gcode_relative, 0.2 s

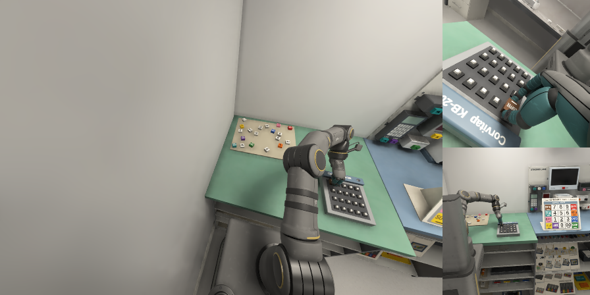R 430 -219 48, -2 -21 -98, -100 3 1, 8, tips 14 24 104, 13 52 105, 5 38 53. Base. Camera 14 179 638, 62 17 -77, 26 -97 0

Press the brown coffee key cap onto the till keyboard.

G91 G1 X-0.7 Y0.5 Z-4.5 A0.0 B0.0 C0.0 S0.0
